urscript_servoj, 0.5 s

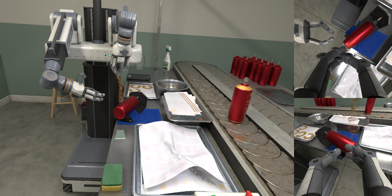R joints -8 64 94 62 -91 -30, 423 99 153, -34 85 -40, 92 38 1, 10, tips 0 -14 146, 12 13 147, -12 13 146. L joints 8 95 9 9 -105 -71, 437 188 279, -15 -17 -97, -44 90 -9, 0, tips 0 -1 143, 12 0 146, -12 5 144. Torso joints 712. Camera 1325 284 529, -92 5 -38, 3 100 7
servoj([-0.1349, 1.1085, 0.094, 1.0889, -1.5939, -0.5314]) # right
rq_move(235) # right
set_thumb([0.000, -0.014, 0.146]) # right
set_index([0.012, 0.013, 0.147]) # right
set_middle([-0.012, 0.013, 0.146]) # right
servoj([0.1385, 1.6549, 0.009, 0.1533, -1.8300, -1.2389]) # left
rq_move(255) # left
set_thumb([0.000, -0.001, 0.143]) # left
set_index([0.012, 0.000, 0.146]) # left
set_middle([-0.012, 0.005, 0.144]) # left
set_torso([0.712])

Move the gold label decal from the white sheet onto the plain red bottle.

rq_move(234) # right
set_middle([-0.012, 0.014, 0.147]) # right
servoj([0.1473, 1.6491, 0.009, 0.1513, -1.8260, -0.8710]) # left
set_thumb([0.000, -0.025, 0.126]) # left
set_index([0.012, 0.023, 0.132]) # left
set_middle([-0.012, 0.021, 0.133]) # left
